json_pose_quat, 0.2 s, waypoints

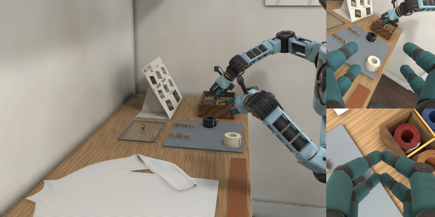R 575 -260 144, 54 -25 -81, -42 -91 0, 0, tips 19 -5 131, 19 8 131, -19 6 131, -19 -7 131. L 374 248 280, 42 -89 -20, -79 -46 41, 59, tips 19 38 131, 19 -38 131, -19 -38 131, -19 38 131. Base. Camera 200 1466 629, 34 -89 -30, -94 -35 0
{"right": {"position": [0.575, -0.260, 0.144], "rotation": [0.069, 0.928, -0.204, 0.304], "gripper": 0.000, "thumb": [0.019, -0.005, 0.131], "index": [0.019, 0.008, 0.131], "middle": [-0.019, 0.006, 0.131], "ring": [-0.019, -0.007, 0.131]}, "left": {"position": [0.374, 0.248, 0.280], "rotation": [0.444, 0.728, -0.268, 0.449], "gripper": 0.059, "thumb": [0.019, 0.038, 0.131], "index": [0.019, -0.038, 0.131], "middle": [-0.019, -0.038, 0.131], "ring": [-0.019, 0.038, 0.131]}, "base": [0.000, 0.000, 0.000]}

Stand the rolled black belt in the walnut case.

{"right": {"position": [0.584, -0.200, 0.123], "rotation": [0.094, 0.907, -0.275, 0.303], "thumb": [0.019, -0.002, 0.130], "index": [0.019, 0.004, 0.129], "middle": [-0.019, 0.002, 0.128], "ring": [-0.019, -0.002, 0.129]}, "left": {"position": [0.373, 0.248, 0.280], "rotation": [0.444, 0.727, -0.268, 0.450], "gripper": 0.060, "thumb": [0.019, 0.037, 0.131]}}
